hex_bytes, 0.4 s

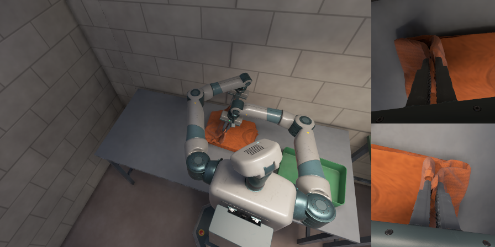R 153 1130 732, -20 98 7, -92 -21 32, 9. L 230 1131 945, -20 98 7, 92 21 -32, 9. Base. Camera 1342, -8 81 58, 100 10 0

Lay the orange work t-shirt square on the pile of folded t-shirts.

8066688BA7A68157E8FBD7F59838B98608077EEF35800800800
